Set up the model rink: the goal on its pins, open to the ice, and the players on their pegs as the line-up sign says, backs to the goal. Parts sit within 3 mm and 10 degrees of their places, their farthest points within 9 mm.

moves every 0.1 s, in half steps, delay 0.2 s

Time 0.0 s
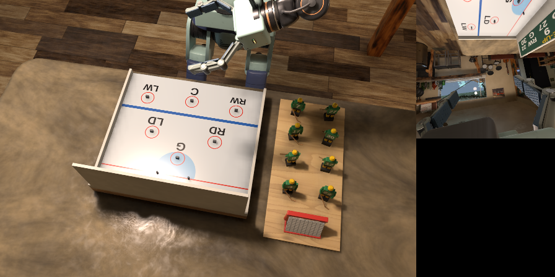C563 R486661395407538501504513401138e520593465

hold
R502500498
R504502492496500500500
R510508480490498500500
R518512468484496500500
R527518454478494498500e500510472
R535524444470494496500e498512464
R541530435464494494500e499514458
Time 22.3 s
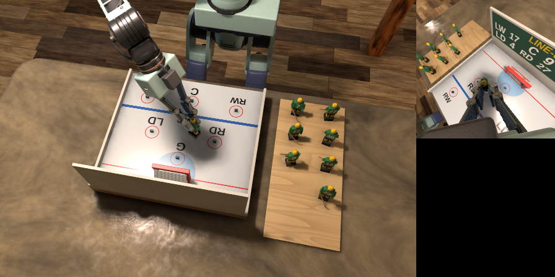C563 R477704368542585470442500419013e427670471

R406522533502464502500e500516492
R420536527502468502500e502518488
R444546519502474502500e502522486
R472546508502480502500
R490538502502488504500
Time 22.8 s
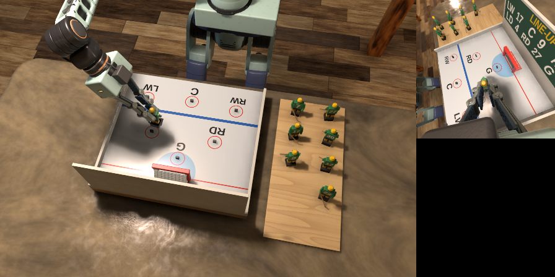C563 R453710377550585485471500404013e426677470

R498528500500496502500
R500512502
hold
hold
R500502498
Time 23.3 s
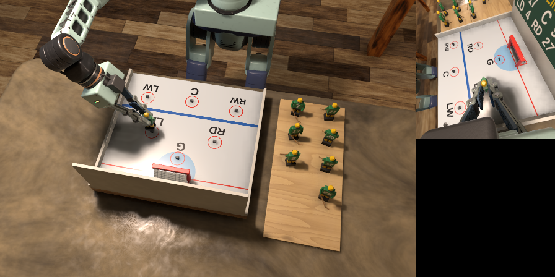C563 R450717378550586489479500402013e426679469

hold
R500500500
R500500500
R500508500502498500500
R498516500
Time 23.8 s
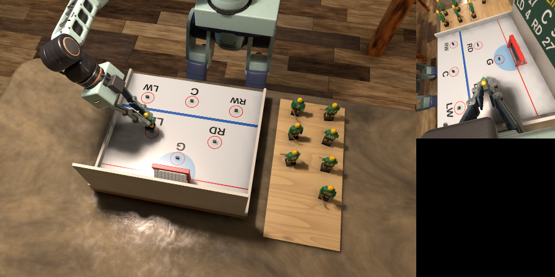C563 R450717378550586489479500402013e426679469

R498516500
R500514500500500502500
R500516500
R500518500
R500518500
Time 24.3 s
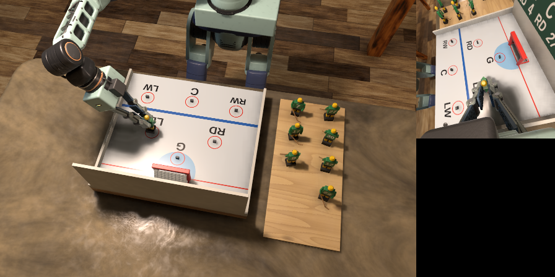C563 R450721378550586490480501402013e427680469

R500520500e500518502
R500520500
R500516500
R500508498
R500502498
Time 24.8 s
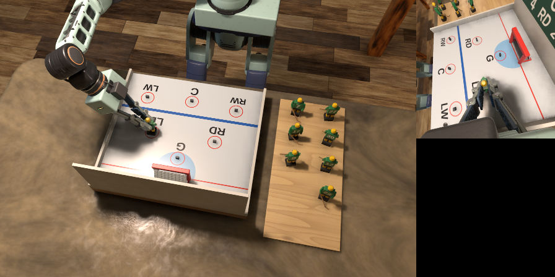C563 R450724378550586490480500402013e426683469

R500500498
hold
hold
R500500500500500500527
hold
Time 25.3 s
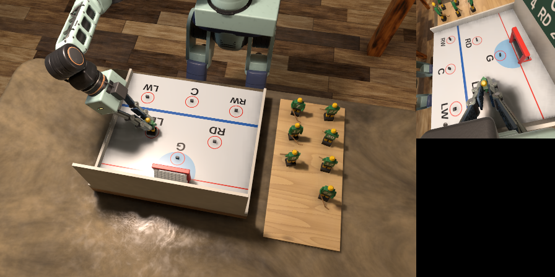C563 R450724378550586491480501402013e427682469

hold
hold
hold
hold
R498492500
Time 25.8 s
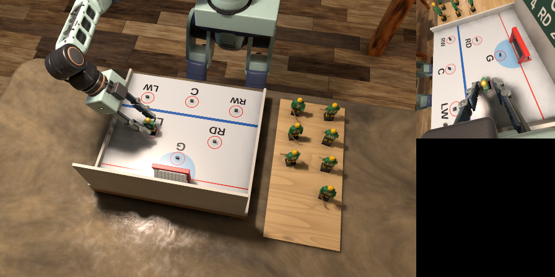C563 R450724378550586491480501402040e427682469

R496476500500498500500
R508460498500496498500
R530448492500494498500
R556452483500492498500e508482472
R584466475500492498500e510490466
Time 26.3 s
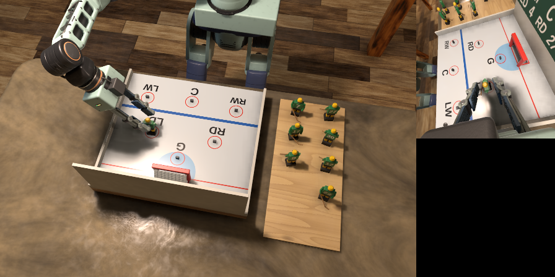C563 R452716377551586492482501402040e427678467

R598484471500492496500e511498462
R602492471500492496500e513500460
R602496473500492496500e515506458
R602498473498490496500e517504456
R602500471498490496500e521502450
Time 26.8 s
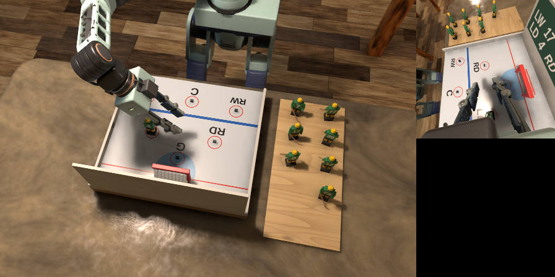C563 R478711369553584496490501401040e431677456

R600498471500492496500e525502446
R600498473500492496500e529502444
R604498471500492496500e531500448
R602500471498492496500e535502444
R602498471498492496500
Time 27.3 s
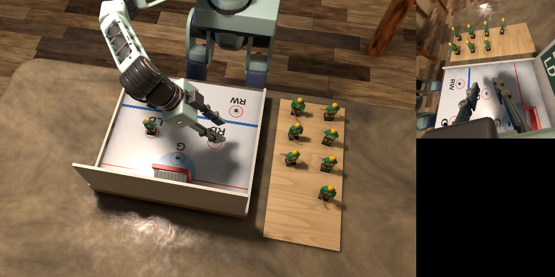C563 R507711362556583500499501400040e439676441

R600498471500492494500
R602498473500492496500e547500445
R594502473498494496500e549504445
R584506475498494496500e543504457
R566514481498494496500e536508468
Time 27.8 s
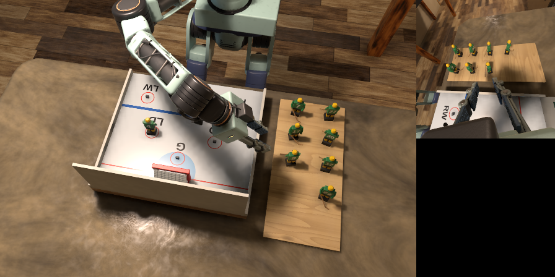C563 R534710354559581505507501400040e452676424

R544524487e526514476
R524524494
R510518498
R500512500500500500500
hold
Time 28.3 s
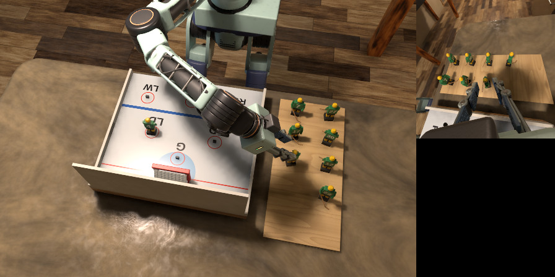C563 R546716351560580506510500400040e458678419

hold
hold
R506514502
R512528504
R516538504
R514542502
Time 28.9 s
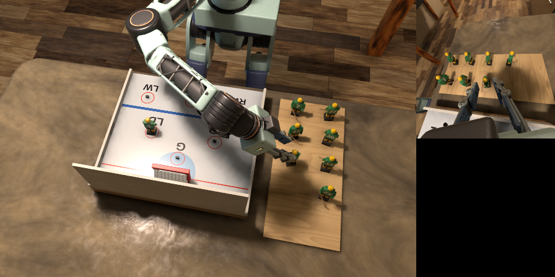C563 R546718351560580506510500401040e458680419

R514540502e500526502
R514534502e504526498
R510522502500500498500
R504512500
hold
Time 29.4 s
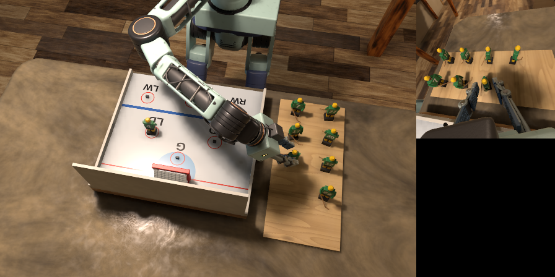C563 R550728352560580506510500401040e459686418

hold
hold
R500500500500500500460
hold
hold
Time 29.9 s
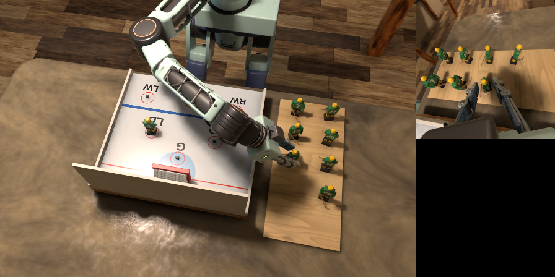C563 R550729352560579506510500400039e459686418

hold
hold
hold
hold
hold
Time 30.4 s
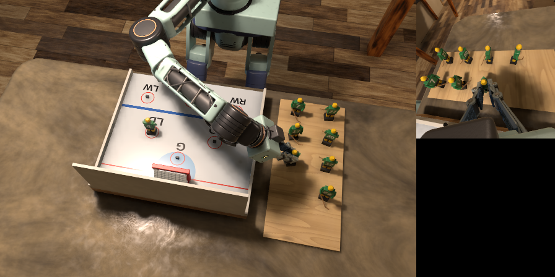C563 R550730352560579506510500401013e459686418

R500492500500502500500
R500476500
R492454506500504500500
R480436514500506500500
R460434529500508500500e464470530
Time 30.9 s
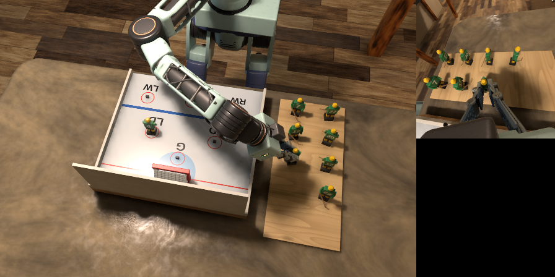C563 R550724352560580505508500400013e458683419

R439444545500508500500e445480555
R423462557500510500500e435492569
R415476563502510500500e433502581
R411488565502508500500e437504587
R413500565502508500500e443512591
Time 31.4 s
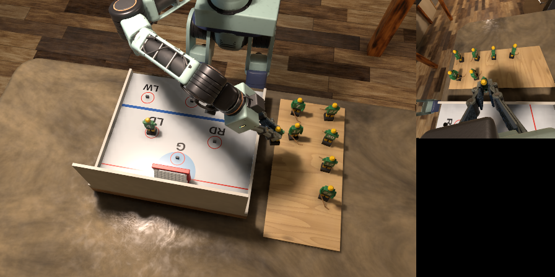C563 R533711364560580498498499400013e442678435

R413498565502508500500e449514593
R411500565502508500500e457514595
R411502565502508500500e463514598
R413500565502508500500e471516596
R413500565502508500500e477516598
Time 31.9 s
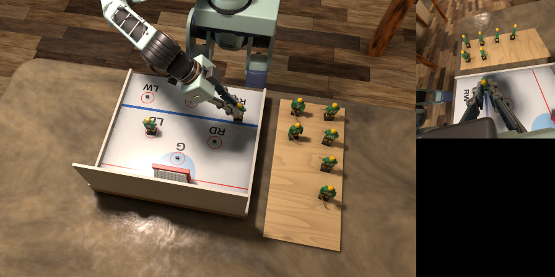C563 R508711382560580493489499401013e429682462

R411502565502508500500e483514598
R417504561502508500500e491514586
R427508553502506500500e497518572
R443516541502506500500
R460526527
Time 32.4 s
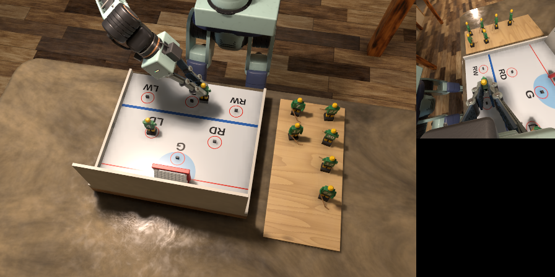C563 R485711399560579488481500402013e424687487

R478526514500502502500
R490520506
R498512502
hold
hold
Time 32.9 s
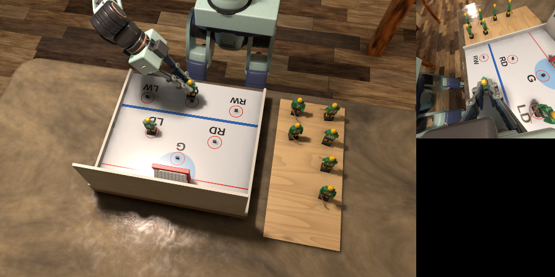C563 R480717403559580487479500402013e425690494

hold
R500508500
R498514500502498500500
R498514500
R498514500
R500516500
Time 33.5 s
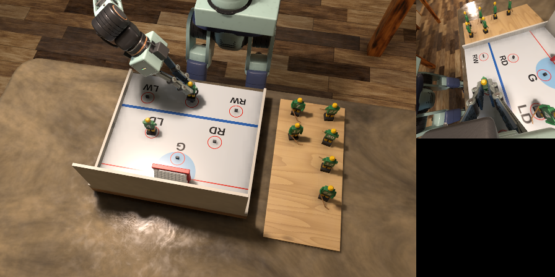C563 R479719403559580488480501402013e425691494

R500518500e502518502
R500518500
R500518500
R500518500500500500500
R500516500
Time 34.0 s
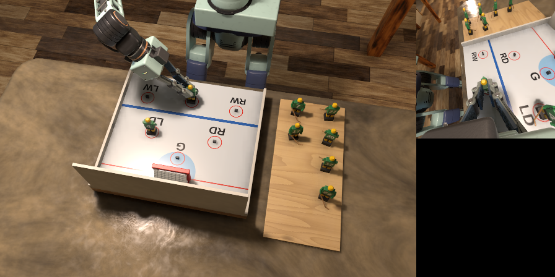C563 R479723403560579488480501402013e425694494

R500506500
R500500500
hold
hold
R500500500500500500527
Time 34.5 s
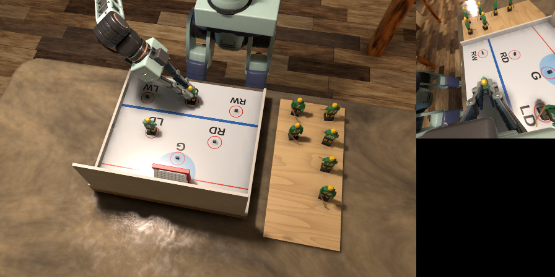C563 R479724403560579488480501402013e425694495

hold
hold
hold
hold
hold
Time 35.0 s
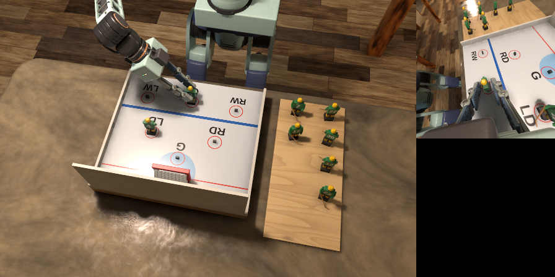C563 R479724403560579488480501402040e425694495

R500496500
R496484500500498502500
R494468500
R502450496500496502500e496470480
R514436490500494502500e496464464
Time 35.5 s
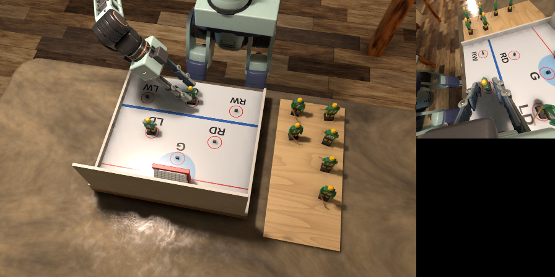C563 R479720403559580489481500402040e425691494

R544440477500492502500
R572456467500492504500
R587474461500492504500
R591488461500492502500e509478420
R593500461500492502500e513484420
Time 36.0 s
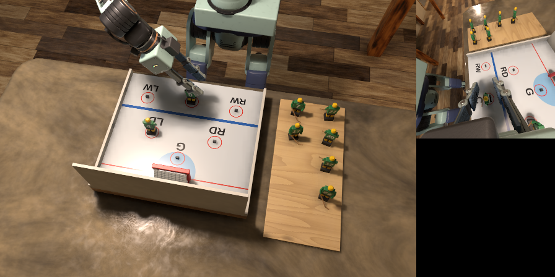C563 R492707397557582493487500401040e425680479

R591504461500494502500e519482418
R593504461500494502500e523482418
R593506459498492502500e529482416
R593508459498492502500e535482416
R591506461500494502500e543482413
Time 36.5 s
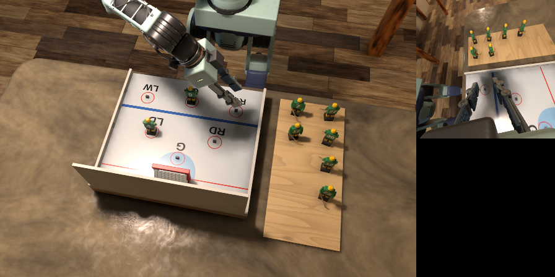C563 R518708386555584498495500400040e431674455

R591506461500494502500e547482417
R589506461498492502500e551484421
R582510465498492502500e551490429
R570516469498496502500e545496443
R546524479498498502500e531506462
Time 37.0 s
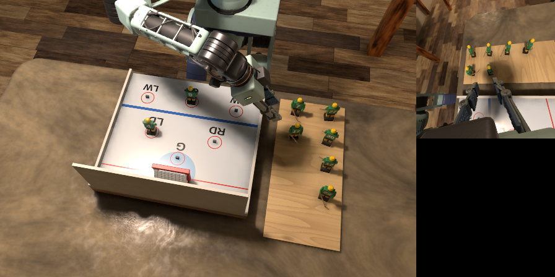C563 R543710375552585502503501400040e445669433

R528528488e518512478
R514522494498498500500e508510490
R504514498e502504498
R500506500
R498502500
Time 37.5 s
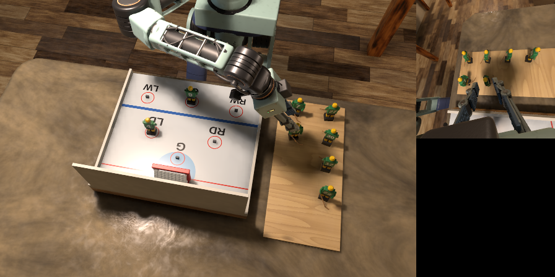C563 R551716372551586503505500400040e450671427

hold
hold
R504514502500502500500
R510528502
R514538502
R514542502
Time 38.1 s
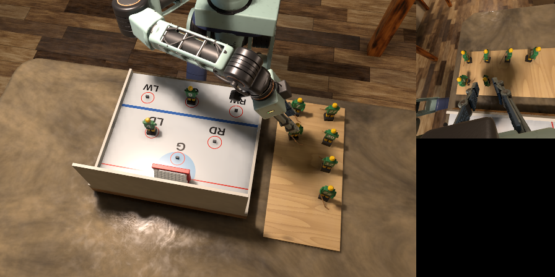C563 R551718372551586502504500400040e450672427

R514540502500502498500e504526494
R512536500
R508524500500500500500
R504514500
hold
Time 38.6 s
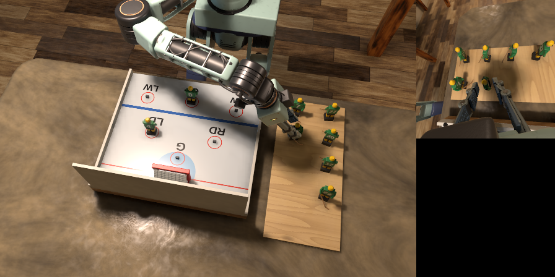C563 R555728372552586502503500400040e451677425

hold
hold
R500500502500500500460
hold
R500500500
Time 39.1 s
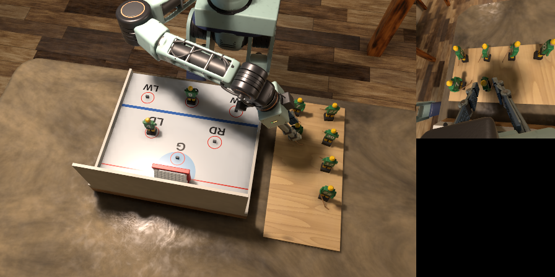C563 R555729372551586502504500400039e451677425

hold
hold
hold
hold
hold
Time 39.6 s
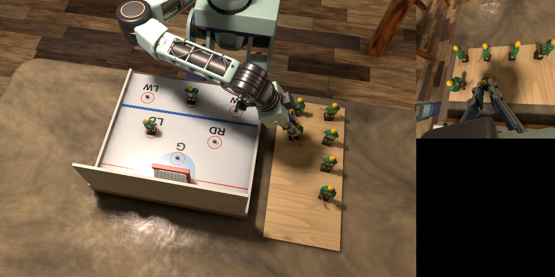C563 R555729372551586502504500400013e451677425

R500494500500506500500
R500484500500514500500
R494470502500524500500
R486456502500536500500e476462530
R470450506500544500500e469454544
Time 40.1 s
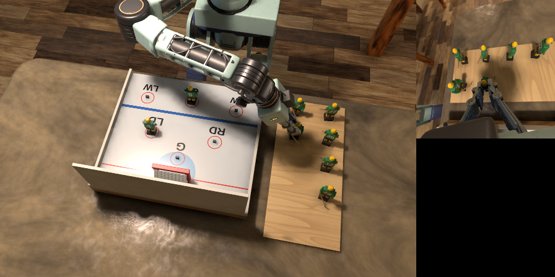C563 R555726373551586497493500400013e449673427

R456456515500550500500e461448561
R444462519500554500500
R436468521502554500500
R434476519502554498500e471448578
R434482519502554500500e475452576
